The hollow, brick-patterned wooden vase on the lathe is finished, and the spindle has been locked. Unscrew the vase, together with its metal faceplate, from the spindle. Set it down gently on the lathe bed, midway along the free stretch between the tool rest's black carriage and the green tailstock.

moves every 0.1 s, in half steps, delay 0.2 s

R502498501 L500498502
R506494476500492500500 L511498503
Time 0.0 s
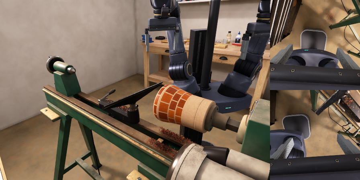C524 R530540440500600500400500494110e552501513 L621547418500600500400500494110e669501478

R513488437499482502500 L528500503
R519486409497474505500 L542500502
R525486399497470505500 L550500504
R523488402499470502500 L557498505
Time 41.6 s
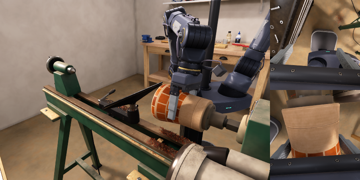C524 R536575367495600494433493426110e545514449 L669547420500600500400500494110e691502495

R492504518521500485500
R488504517502500501490
R485504514482502521490
R482504509464502540490 L499498506
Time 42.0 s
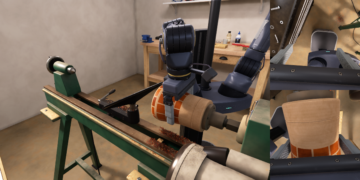C524 R536575368511599509435514426109e543521441 L669547420500600500400500494110e691502495

R479500505447504554500
R476498502434504566500
R476496502432504566500 L499498502
R478496503437502563500
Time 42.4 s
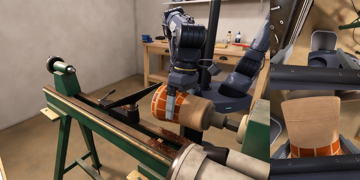C524 R534575367478594473437465430109e546507460 L669547421500600500400500494110e691502495

R480494503444500555500e545476542
R483496504450500549500e568482518
R483494506452500549500e582490496
R483494508454502548500e577500477
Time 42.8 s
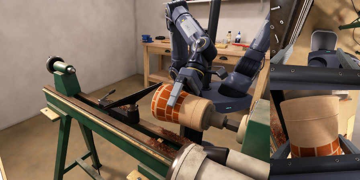C524 R532573366448561440458421456110e555502470 L669547421500600500400500494110e691502495

R486490510454502546500
R486488510446502550500
R488484509438502557500
R490482511429502565500
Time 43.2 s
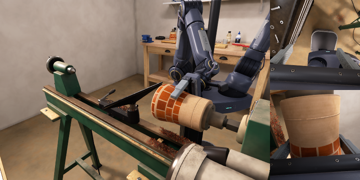C524 R531571365434520427487402486110e569504463 L669547420500600500400500494110e691502495

R493480512426502568500
R495482514435500561510
R497486513445500553500
R497490513462502538500
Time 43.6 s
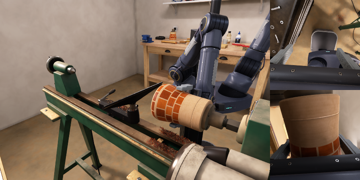C524 R531568365437463431523407528110e583517443 L669547420500600500400500494110e691502495

R495494512482502521500
hold
R494498510498502507500
L497498503
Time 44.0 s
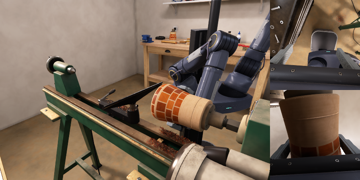C524 R531567366447439441540421547110e588534428 L669547421500600500400500494110e691502495

hold
hold
hold
hold
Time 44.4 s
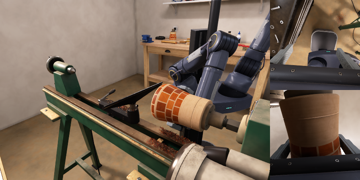C524 R532567366447439441540421547110e588534428 L669547421500600500400500494110e691502495

hold
R506498499
R516498490501502504500
R520500481516500490500
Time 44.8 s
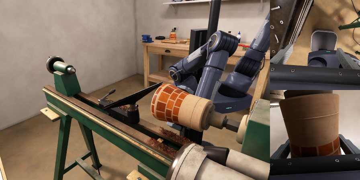C524 R532567366447439441540421547110e588534428 L669547421500600500400500494110e691502495

R520504474535500473500
R517508477553500454500
R516514482566500442500 L499500504
R515518486571500437500
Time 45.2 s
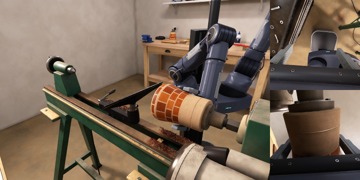C524 R535568361437464431524407527110e587522439 L669547420500600500400500494110e691502495

R512522491569500438500
R511520493564498441500 L498498500
R508516500555496447500e419476549
R505514503553498450500e407492525
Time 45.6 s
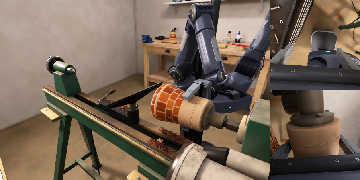C524 R537572359435529430480404479110e570505460 L669547421500600500400500494110e691502495

R504514507555498449500e403508501
R507514511559498448500e417520481
R510514514563500445500
R515514517569500438500
